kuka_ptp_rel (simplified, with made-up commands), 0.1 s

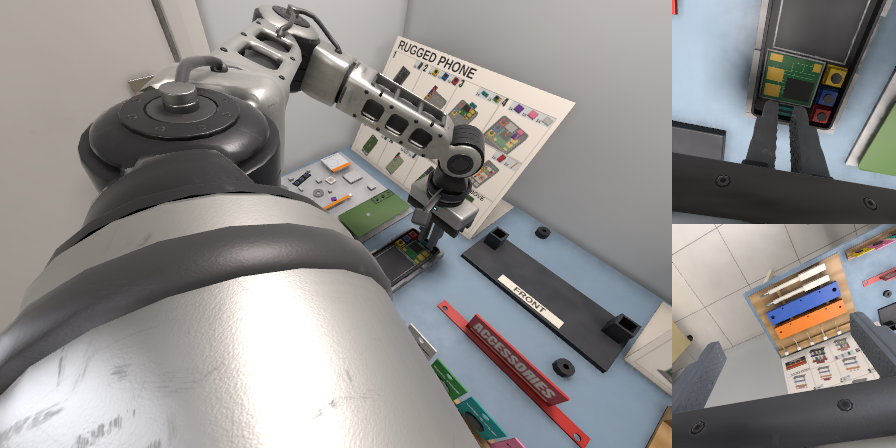R joints 1 131 42 98 -38 115 -143, 273 -296 521, 0 0 -100, 0 100 0, 110. L joints 82 68 -107 108 79 -68 55, 387 327 46, 1 0 -100, -21 98 0, 12. Torso joints 416. Base. Head 66 49. Camera 71 71 506, 26 60 -76, 92 -40 0

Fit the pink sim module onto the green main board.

R: PTP_REL {A1 0.09, A2 -0.01, A3 0.02, A4 0.07, A5 0.05, A6 0.02, A7 0.07}
L: PTP_REL {A1 0.35, A2 1.71, A3 -0.05, A4 1.32, A5 0.05, A6 -0.73, A7 -2.99}
L: GRIP(21.3)
